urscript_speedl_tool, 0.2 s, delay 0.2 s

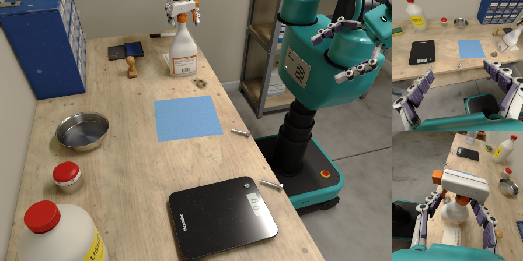R -39 412 972, 20 57 -80, -97 -1 -25, 71. L 301 350 607, -80 59 -2, -20 -23 95, 116. Camera 615, 0 69 72, 100 0 0

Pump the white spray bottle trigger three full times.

speedl(in_tool([0.000, 0.003, -0.001, 0.00, 0.00, 0.00]), a=5) # right
rq_move(171) # right
speedl(in_tool([0.000, 0.000, 0.000, 0.00, 0.00, 0.00]), a=5) # left
rq_move(0) # left
